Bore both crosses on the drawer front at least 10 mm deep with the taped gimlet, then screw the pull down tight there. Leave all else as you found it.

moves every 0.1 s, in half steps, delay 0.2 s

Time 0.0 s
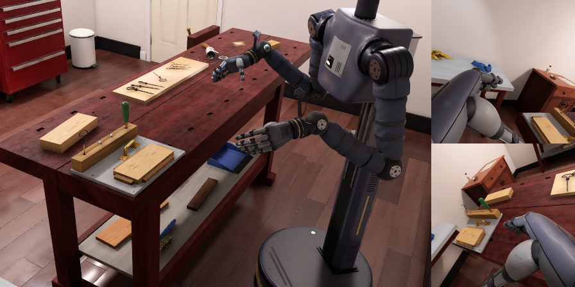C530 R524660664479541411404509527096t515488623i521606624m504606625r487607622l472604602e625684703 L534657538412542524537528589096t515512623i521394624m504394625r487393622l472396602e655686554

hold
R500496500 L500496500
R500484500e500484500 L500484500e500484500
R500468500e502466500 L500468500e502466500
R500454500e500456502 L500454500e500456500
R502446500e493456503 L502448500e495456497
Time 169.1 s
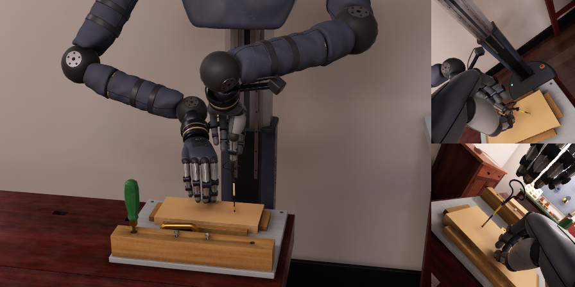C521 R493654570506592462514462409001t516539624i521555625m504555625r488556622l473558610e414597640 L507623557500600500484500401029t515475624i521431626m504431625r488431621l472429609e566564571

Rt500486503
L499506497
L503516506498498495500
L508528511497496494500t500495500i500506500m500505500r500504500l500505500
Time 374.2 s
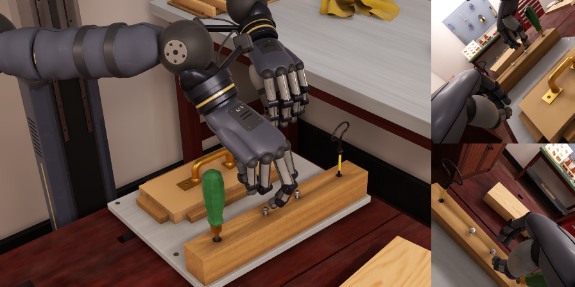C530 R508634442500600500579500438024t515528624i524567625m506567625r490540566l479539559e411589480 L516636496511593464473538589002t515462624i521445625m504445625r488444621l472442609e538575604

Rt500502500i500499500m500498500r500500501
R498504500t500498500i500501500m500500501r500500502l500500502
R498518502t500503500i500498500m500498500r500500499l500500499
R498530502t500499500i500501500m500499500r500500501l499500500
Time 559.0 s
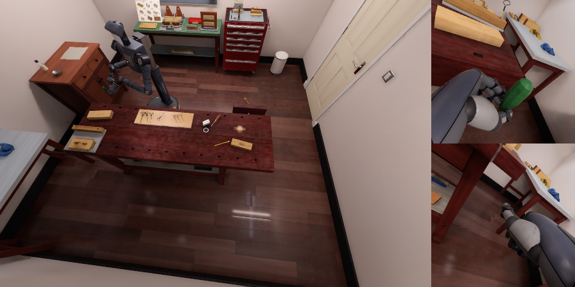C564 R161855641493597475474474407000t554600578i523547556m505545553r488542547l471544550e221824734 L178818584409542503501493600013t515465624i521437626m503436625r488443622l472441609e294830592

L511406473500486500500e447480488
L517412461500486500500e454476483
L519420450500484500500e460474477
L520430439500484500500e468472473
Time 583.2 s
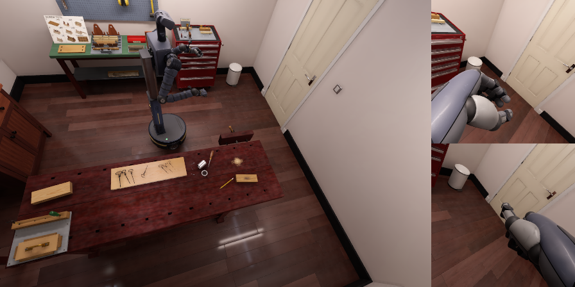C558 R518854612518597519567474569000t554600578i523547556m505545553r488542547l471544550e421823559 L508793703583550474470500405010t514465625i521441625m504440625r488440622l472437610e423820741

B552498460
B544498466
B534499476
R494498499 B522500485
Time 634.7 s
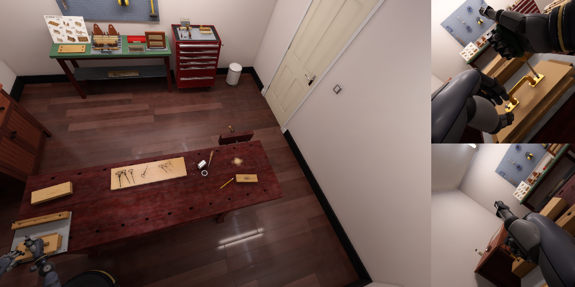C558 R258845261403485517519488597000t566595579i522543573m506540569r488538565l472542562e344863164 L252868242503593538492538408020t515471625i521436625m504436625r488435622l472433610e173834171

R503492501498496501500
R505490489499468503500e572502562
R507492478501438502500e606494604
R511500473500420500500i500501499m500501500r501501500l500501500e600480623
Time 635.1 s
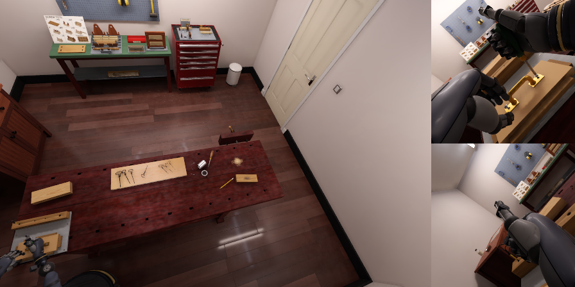C558 R258844261403485516518489598000t566595579i522543573m505540569r488538565l472542562e346863165 L252868242503593537492538408020t515471625i521436625m504436625r488435622l472433610e173834171

R514500471500408500500
R520500472500400500500
R525500473501398497500i500500496m500502495r500501496l500500498
R532500480502396499500
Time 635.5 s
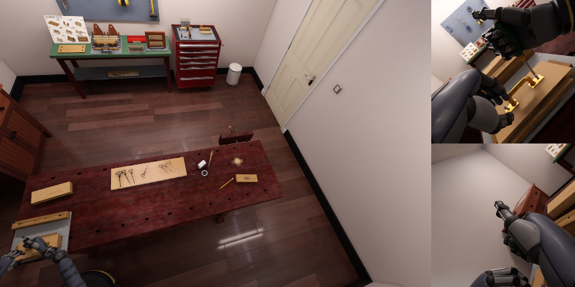C558 R260844253408484464465488593000t566595579i522543574m505540570r489538566l472542563e365860189 L253867242503593537492538408020t515471625i521436625m504436625r488435622l472433610e173834171

R539498486502396499500
R539498493500396500500
R538498498500396500500e399432625
R531496503502416499500e406436596
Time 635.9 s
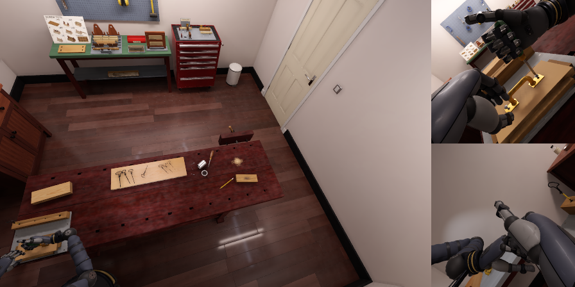C558 R268844246458484411411489544000t566595579i522543573m505540569r488537565l472541562e360852217 L252868242503593537492538408020t515471625i521436625m504436625r488435622l472433610e173834171

R519496504502456499500e447464546
hold
hold
R502498499503498501500
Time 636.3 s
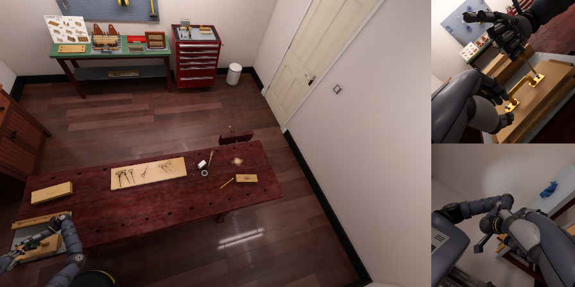C558 R276844246512484402401489490000t566595579i522543573m505540569r488537564l472541562e343841236 L252868242503593537492538408020t515471625i521436625m504436625r488435622l472433610e173834171

R498500501
hold
hold
R499502498
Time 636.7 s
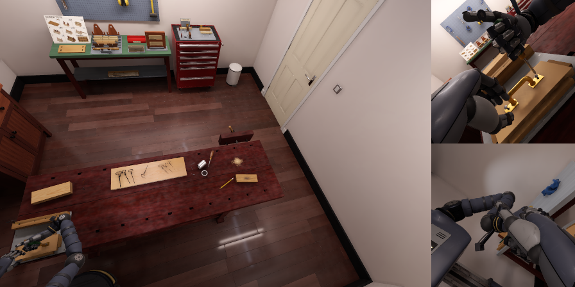C558 R277844246513485402401489488000t566595579i522543573m505540569r488537564l472541562e343841236 L253868242503593537492538408020t515471625i521436625m504436625r488435622l472433610e173834171

R499506498
R497510499
R496510501500508500500
R483510500500542500500i500501500m500501500r500501501l500501500
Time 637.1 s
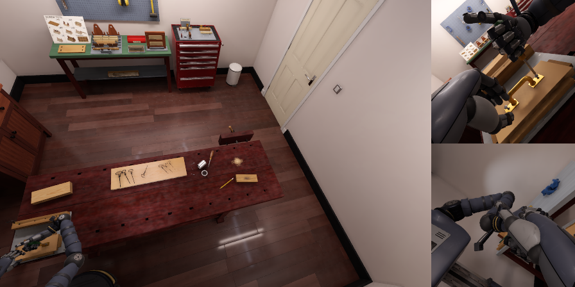C558 R277844246513485402401489488000t566595579i522543573m505540569r488537564l472542562e342841236 L253868242503593537492538408020t515471625i521436625m504436625r488435622l472433610e173834171

R470510499498580501500
R466508504498598501500l500501500
R466508511497602499500i500501499m500501500r500501500e596552378
R466508518496604501500r500501500l500501500e572546368
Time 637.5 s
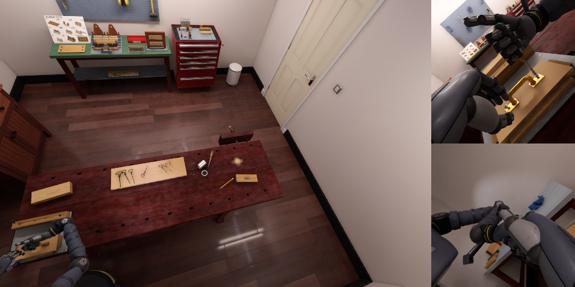C558 R272845245485486402402488517000t566595579i522544574m506540571r489537566l472541563e352846228 L252868242503593538492538408020t515471625i521436625m504436625r488435622l472433610e173834171

R467506523496604501500i500500496m500501495r500501495l499501497
R473506528497606502500
R481506532497604502500
R489506534497596502500
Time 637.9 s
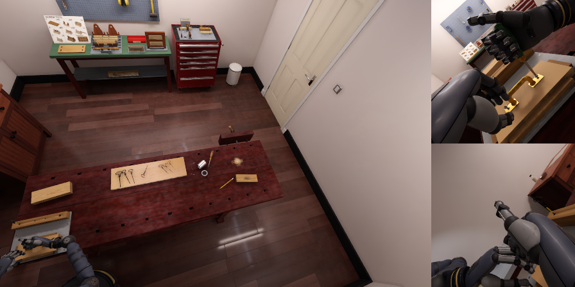C558 R262845250423486438440488579000t566595579i522544575m506540571r489538566l472542563e367856202 L252868242503593537492538408020t515471625i521436625m504436625r488435622l472433610e173834171

R497506534498586504500e390522357
R499504527497568502500e388508383
R501498516497536499500e435500438
R504492502498498501500e513500508
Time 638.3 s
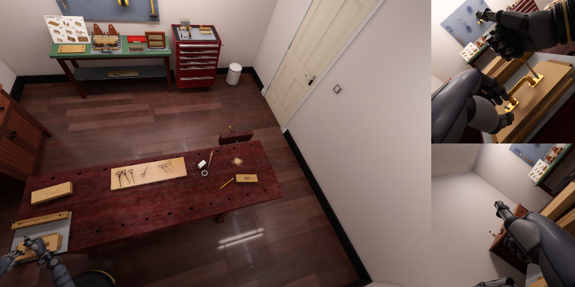C558 R258845259401484502504487599000t566595579i522543574m506540569r489537564l472541562e354863173 L252868242503593537492538408020t515471625i521436625m504436625r488435622l472433610e173834171

R505492487499460503500e589494580
R507496475500434500500e615482620
R512500472499418498500e601468637
R516500470499406498500e570460644
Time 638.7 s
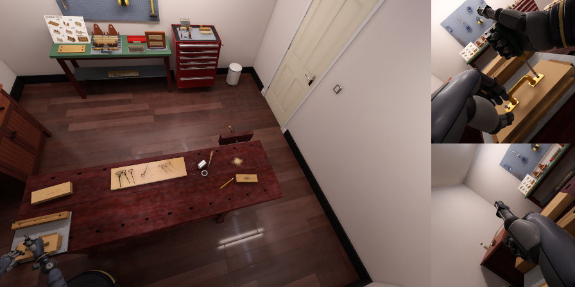C558 R258844259401484504506488599000t566595579i522543573m506540569r489537564l471541562e355863173 L252868242503593537492538408020t515471625i521436625m504436625r488435622l472433610e173834171

R521500471501400497500e534454644
R529500475501398497500e494454640
R535500483502396499500e461454637
R538500488502396499500e428452632
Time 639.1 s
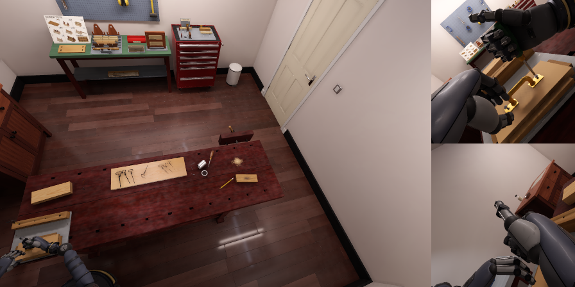C558 R261844250420484443444488582000t566595579i522543573m506540569r489537564l471541562e369856202 L252868242503593537492538408020t515471625i521436625m504436625r488435622l472433610e173834171

R537498494502396499500e400446620
R536498499502398499500e379434610
R528498502502426499500e406446575
R514496503503466501500e455472533
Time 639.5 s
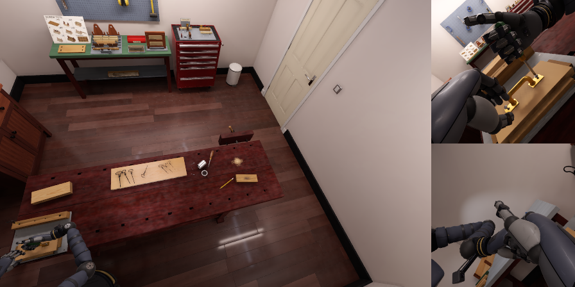C558 R271845245481484403403488521000t566595579i522543573m506540569r489537564l471541562e355846228 L253868242503593537492538408020t515471625i521436625m504436625r488435622l472433610e173834171

hold
hold
hold
hold
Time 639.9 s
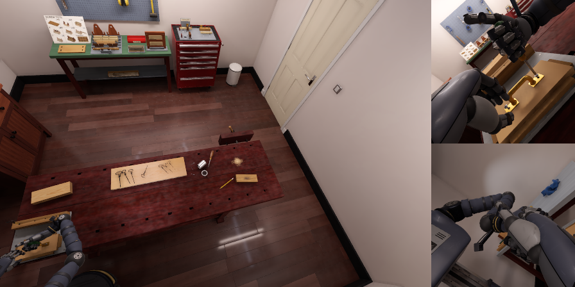C558 R276844246513484402401488489000t566595579i522543573m506540569r489537564l471542562e343839238 L252868242503593537492538408020t515471625i521436625m504436625r488435622l472433610e173834171

R498502501
R500508500500500500500
R499512498500506500500
R484510499500542500500
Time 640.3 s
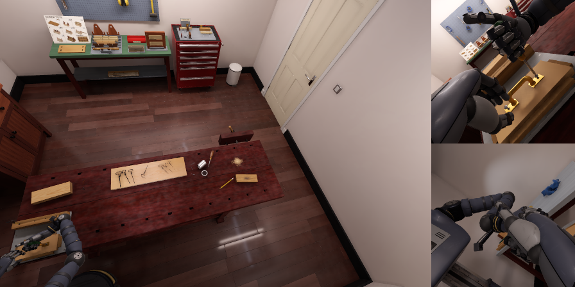C558 R276844246513485402401488489000t566595579i522543573m506540569r489537564l471541562e343839238 L252868242503593537492538408020t515471625i521436625m504436625r488435622l472433610e173834171

R470508499499580498500
R466508504497600499500e620554400
R466508511498604501500
R466506518497604499500
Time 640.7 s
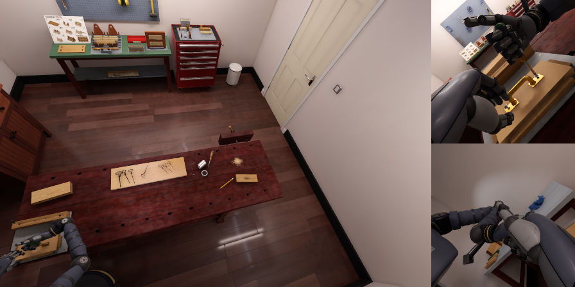C558 R272845245485486402402488517000t566595579i522543573m506540569r489537564l472541562e354844230 L252868242503593538492538408020t515471625i521436625m504436625r488435622l472433610e173834171

R468506524496604501500
R476506531497604502500
R482506534498604501500
R491506533497594502500
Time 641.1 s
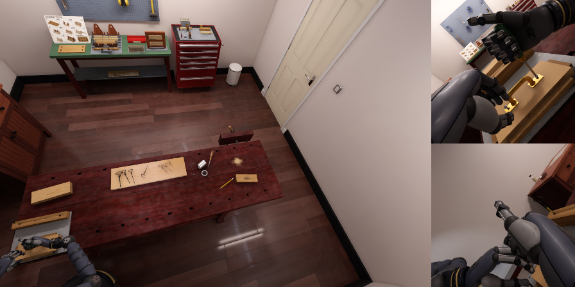C558 R262845250422485439440487579000t566595579i522543573m506540569r489537564l472541562e370854205 L252868242503593537492538408020t515471625i521436625m504436625r488435622l472433610e173834171

R496506532497584502500e388530351
R498504528498568501500e380514376
R501498516497538499500e427504429
R504492502498502501500
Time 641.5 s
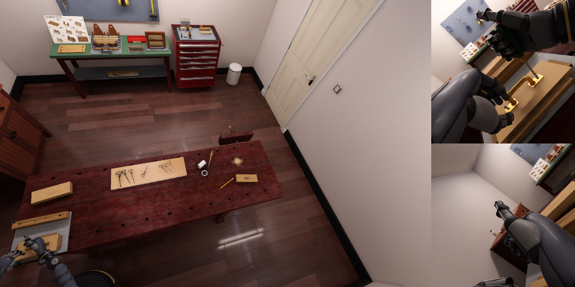C558 R258845259401484501503487599000t566595579i522543573m506540569r489537564l471541562e356863175 L252867242503593537492538408020t515471625i521436625m504436625r488435622l472433610e173834171

R506492488499464503500
R507496478500438500500e616480619
R511500473499422498500e606464636
R513500469501410497500e578452645
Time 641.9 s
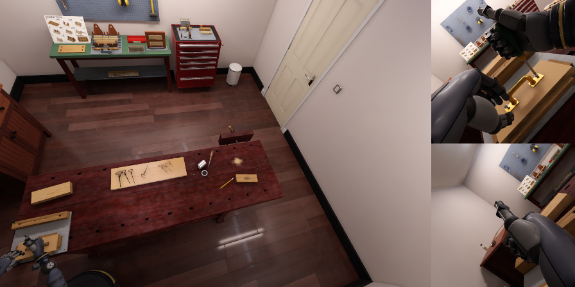C558 R258844259401484505507488599000t566595579i522543573m506540569r489537564l471541562e355863174 L252868242503593537492538408020t515471625i521436625m504436625r488435622l472433610e173834171

R520502469501402497500e543446647
R527502476501398497500e501450643
R534500482501396497500e462452635
R537498487500396500500e429452626
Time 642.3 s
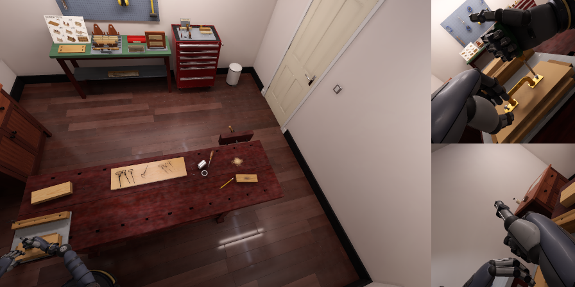C558 R261844250418484446447488584000t566595579i522543573m506540569r489537564l471541562e371854203 L252868242503593537492538408020t515471625i521436625m504436625r488435622l472433610e173834171

R538500491500396500500e401450617
R538500498502396499500e376444605
R531498503502420499500
R517496503502458499500
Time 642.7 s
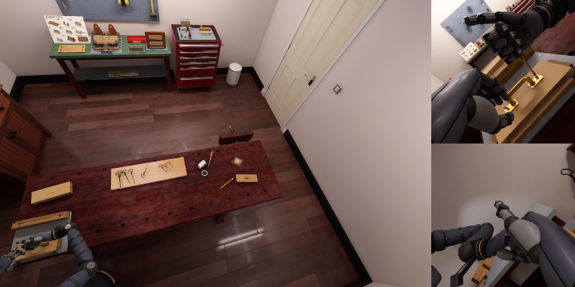C558 R271845246477484404404488525000t566595579i522543573m506540569r489537564l471541562e358845229 L253868242503593537492538408020t515471625i521436625m504436625r488435622l472433610e173834171

hold
hold
hold
hold
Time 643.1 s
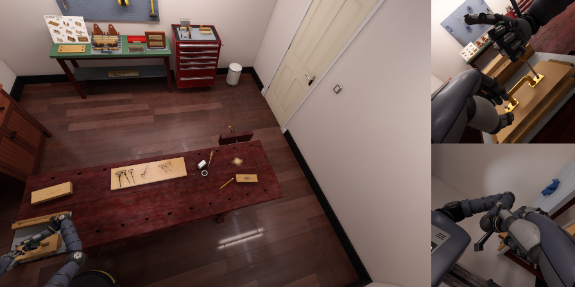C558 R276844246513484402401489489000t566595579i522543573m505540569r489537564l471542562e344839238 L252868242503593537492538408020t515471625i521436625m504436625r488435622l472433610e173834171

R497502499
R497504499
R499506498
R497510499501508502500i501501500m500501500r500501501l500501500
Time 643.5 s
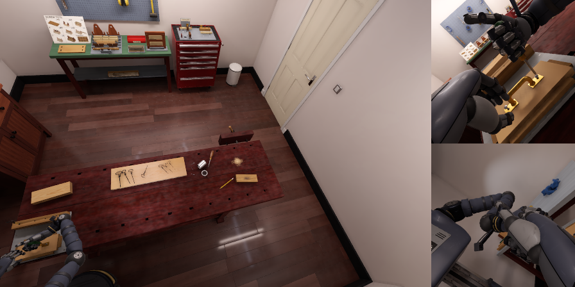C558 R276844246513484402401489488000t566595579i522543573m505540569r489537564l471542562e344838238 L252868242503593537492538408020t515471625i521436625m504436625r488435622l472433610e173834171

R484510499501542502500
R470508499500580500500i500501500m500501500l500501500
R466508504499598498500m500501500r500501500l500501500e623552403
R466506511497604499500r500501500e606546386
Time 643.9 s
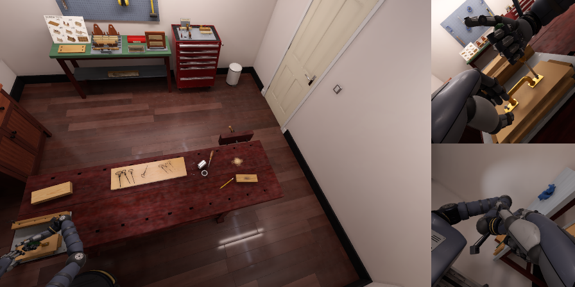C558 R274845246501485401401488500000t566595579i522544575m506540571r489537566l472541563e348841236 L252868242503593537492538408020t515471625i521436625m504436625r488435622l472433610e173834171

R466506518496604501500i500501499e578544373
R470506523496604501500i500499495m500501494r500501495l500500497e545546364
R473506528498604501500e507550355
R481506532498604501500e461554345
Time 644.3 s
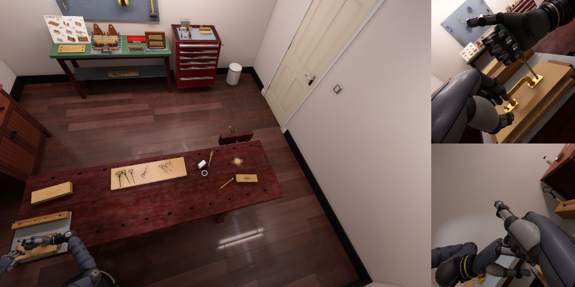C558 R264845248435486425426487566000t566595579i522544575m506540572r489537567l472542564e369851214 L253867242503593537492538408020t515471625i521436625m504436625r488435622l472433610e173834171

R491506533497594502500e420550341
R497504531497584502500e382538343
R499504527498568501500e374518366
R501498516497540499500
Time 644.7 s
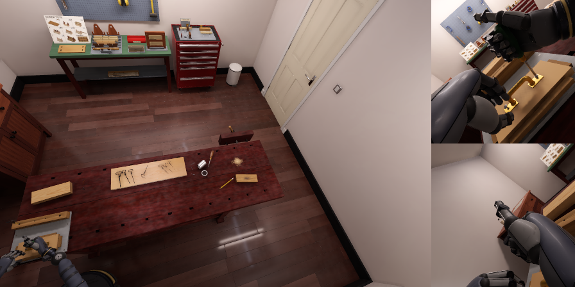C558 R258845256402485486488487598000t566595579i522543573m506539569r489537564l472541562e364861184 L252868242503593537492538408020t515471625i521436625m504436625r488435622l472433610e173834171

R504492502497504499500
R506492488498464501500e585494577
R507496478500438500500e618478622
R509500474500422500500e612460644
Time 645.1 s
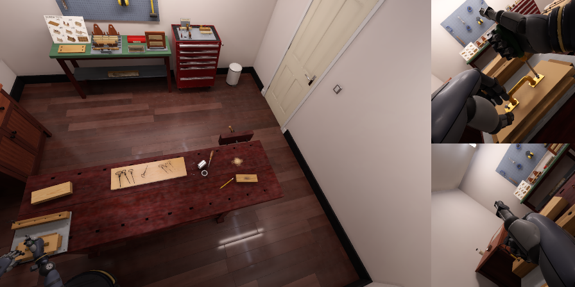C558 R258845261402485514516488598000t566595579i522543573m506539569r489537564l472541562e350863169 L252868242503593538492538408020t515471625i521436625m504436625r488435622l472433610e173834171

R514500471499410498500
R520502472501402497500
R526502475501398497500
R532500480501396497500
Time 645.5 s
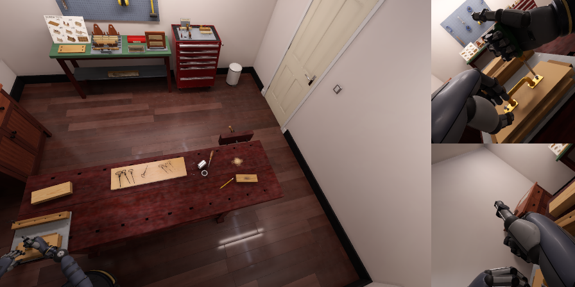C558 R260844253409484462463488592000t566595579i522543573m506539569r489537564l472541562e371856196 L253868242503593537492538408020t515471625i521436625m504436625r488435622l472433610e173834171

R539500486502396499500
R539498493502396499500e401448617
R537500497502396499500e374442606
R529498504502418499500e389450574
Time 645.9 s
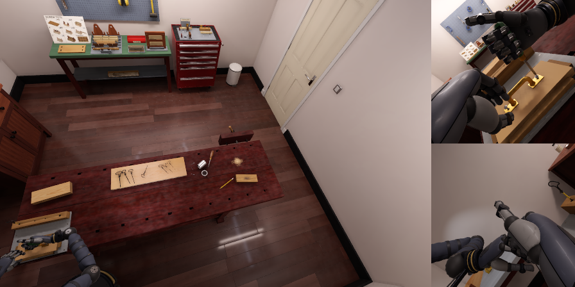C558 R268845246459484410410488543000t566595579i522543573m506539569r489537564l472541562e364847223 L253868242503593537492538408020t515471625i521436625m504436625r488435622l472433610e173834171

R515496504502458499500e439472535
Re482490510
hold
R502498499
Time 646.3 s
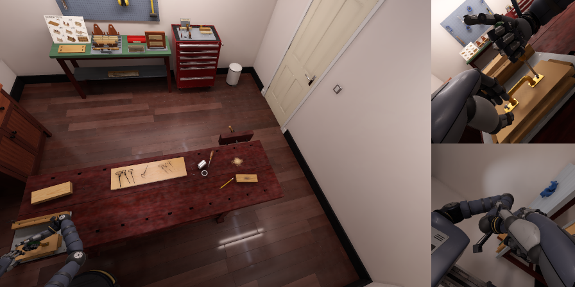C558 R276845246512484402401489490000t566595579i522543573m506539569r489537564l472541562e344838239 L252868242503593537492537408020t515471625i521436625m504436625r488435622l472433610e173834171

hold
hold
R497502499
hold
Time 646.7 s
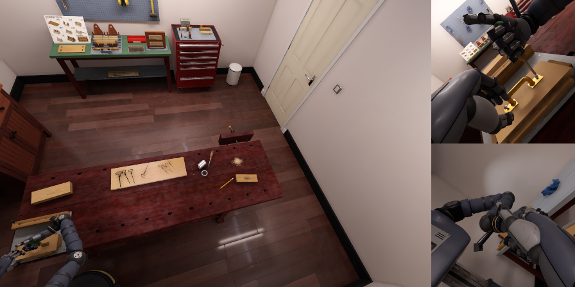C558 R276844246513485402401489489000t566595579i522543573m506539569r489537564l472541562e344838239 L253868242503593537492538408020t515471625i521436625m504436625r488435622l472433610e173834171

hold
hold
hold
hold
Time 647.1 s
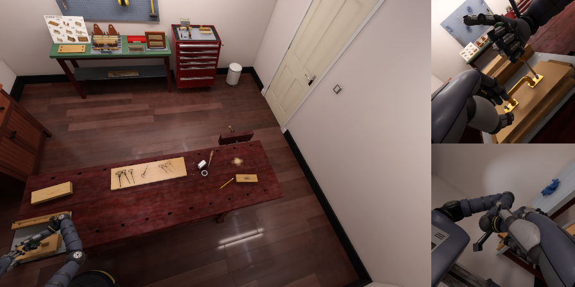C558 R276845246513485402401489489000t566595579i522543573m506539569r489537564l472541562e343838239 L252868242503593537492538408020t515471625i521436625m504436625r488435622l472433610e173834171

R500502500
R500508500
R497512499500508500500i500501500m500501501r500501501l500501500
R484510499501542502500m500501500
R470510499500580500500
R467508506497598499500i500501499m500501500r500501500l500501500e624550405
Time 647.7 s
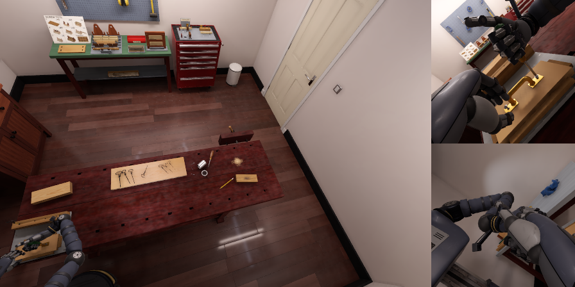C558 R276845246511485402401488490000t566595579i522543573m506539570r489537565l472541562e344838239 L252868242503593537492538408020t515471625i521436625m504436625r488435622l472433610e173834171

R466508511497602499500i500500496m500502495r500502495l499501497e606544390
R466508518497604499500e579546375
R468506524496606501500e547548363
R476506531497606502500e507552355
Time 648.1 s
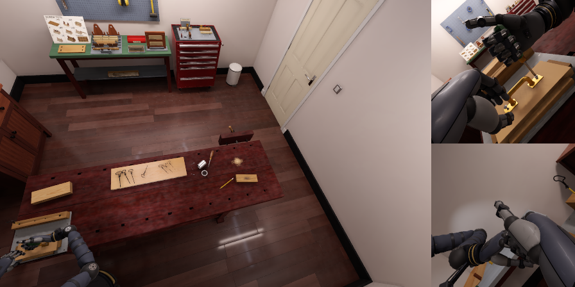C558 R266846247451486414415487551000t566595579i522544574m506540571r489537566l472541563e366848221 L253867242503593537492538408020t515471625i521436625m504436625r488435622l472433610e173834171

R484506533497602502500
R491506533497590502500
R496506529498578501500
R498506526498568501500
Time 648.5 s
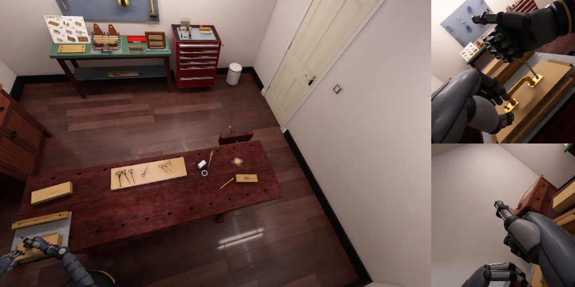C558 R259846254406485471473487595000t566595579i522543573m506539569r489537564l472541562e369858192 L252868242503593537492538408020t515471625i521436625m504436625r488435622l472433610e173834171

R500500517497544499500
R502494506497514499500
R505492494499474503500
R506496481499444503500
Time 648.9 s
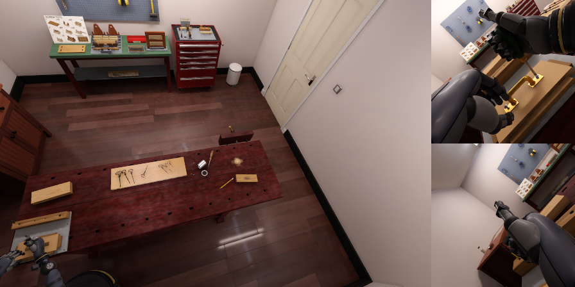C558 R257846261402485516517488598000t566595579i522543573m506539569r489537564l472541561e347863167 L252868242503593538492538408020t515471625i521436625m504436625r488435622l472433610e173834171

R509500474500428500500i500501500m500501500r500501501l500501500
R512500472499414498500
R517502469499402498500
R525502473501398497500i501500496m500502495r500501496l500500498
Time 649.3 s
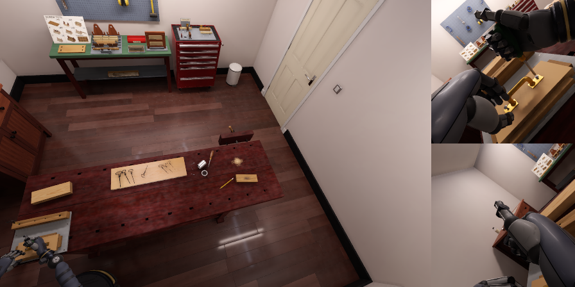C558 R258845256403484483485487598000t566595579i522543574m506540569r489537565l472541562e365860186 L253868242503593537492538408020t515471625i521436625m504436625r488435622l472433610e173834171

R531500478501396497500
R536500485501396497500
R536500489500396500500
R537500497502398499500
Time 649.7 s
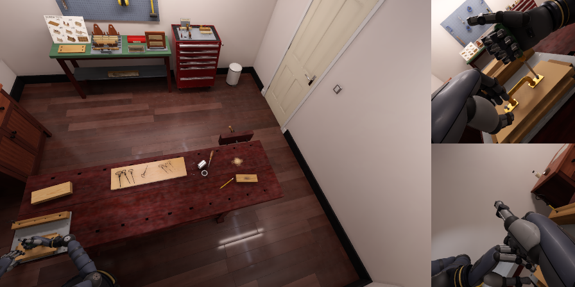C558 R264845248439484422423488563000t566595579i522543574m505540569r488537565l472541562e369850215 L252868242503593537492538408020t515471625i521436625m504436625r488435622l472433610e173834171

R533498502502408499500
R521498502502446499500
R508498502503480501500
hold
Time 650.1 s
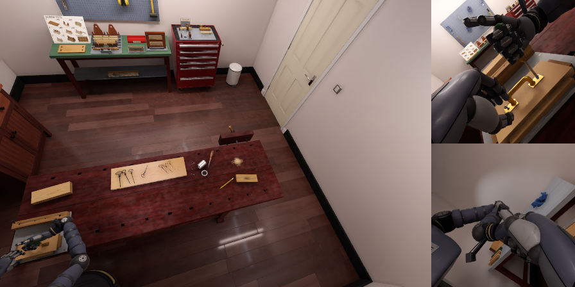C558 R275845246505484401401489497000t566595579i522543573m505540569r489537564l472540562e347840236 L252868242503593537492538408020t515471625i521436625m504436625r488435622l472433610e173834171

hold
hold
R498502501
R500508500
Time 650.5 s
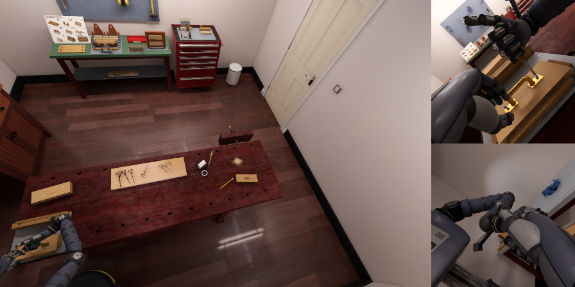C558 R276845246513484402401488489000t566595579i522543573m505540569r488537564l472540561e343839238 L253868242503593537492538408020t515471625i521436625m504436625r488435622l472433610e173834171

R497512499500506500500
R483514497500542500500i500501500m500501501r500501501l500501500e562524470
R472512498499580498500e616546432
R468504503497598499500e626554401
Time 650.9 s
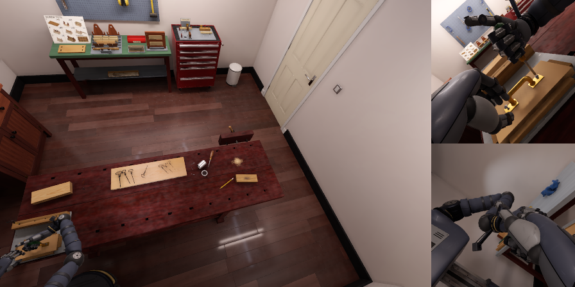C558 R276845246512485402401488490000t566595579i522543573m506540569r489537564l472540562e343839238 L252867242503593538492538408020t515471625i521436625m504436625r488435622l472433610e173834171

R467500506496604501500i500501499m500501500r500501500l500501500e606550383
R468498510497604502500i500500495m500501494r500501495l500500498e581546374
R468498517498604501500
R473500524496604501500r500501496
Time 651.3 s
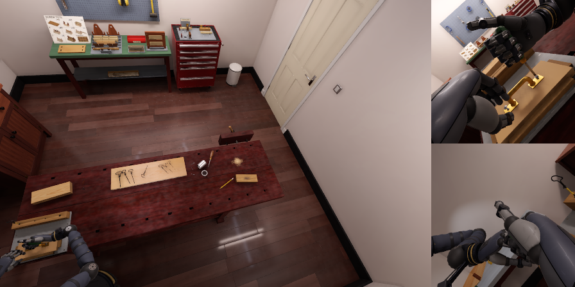C558 R266847248450486415415488552000t566595579i522544575m505540571r488537566l472541562e365848220 L253868242503593537492537408020t515471625i521436625m504436625r488435622l472433610e173834171

R480500528496602501500
R489500527496592501500
R494500523497580502500
R498500521496568501500e376518367
